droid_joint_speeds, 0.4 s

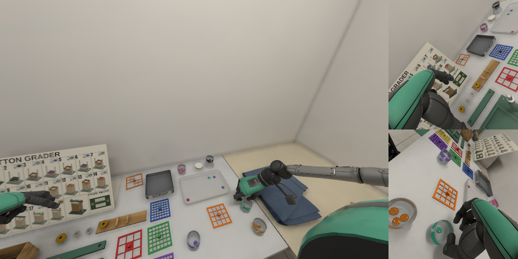R joints 3 91 -38 99 135 -39 -100, 350 -396 48, 12 -3 -99, 31 95 1, 11, tips 18 28 106, 17 66 108, 6 43 74, -10 40 66, -22 39 59. L joints 114 92 -113 131 81 -53 12, 403 269 251, 1 0 -100, -87 49 -1, 96, tips 15 12 123, 24 -105 124, 6 -106 125, -10 -40 66, -22 -39 60. Torso joints 333. Base. Camera 105 -36 616, 80 -35 -48, -39 -92 2

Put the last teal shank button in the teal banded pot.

[-0.05, -0.04, 0.08, 0.27, -1.20, 0.71, 2.02, 0.89, 0.000, 0.000, 0.000, 0.000, 0.000, 0.000, 0.000, 0.000, 0.000, 0.000, 0.000, 0.000, 0.000, 0.000, 0.000, 0.00, 0.00, 0.00, 0.00, 0.00, 0.00, 0.00, 0.00, 0.000, 0.000, 0.000, 0.000, 0.000, 0.000, 0.000, 0.000, 0.000, 0.000, 0.000, 0.000, 0.000, 0.000, 0.000, 0.000, 0.000, 0.000, 0.000]
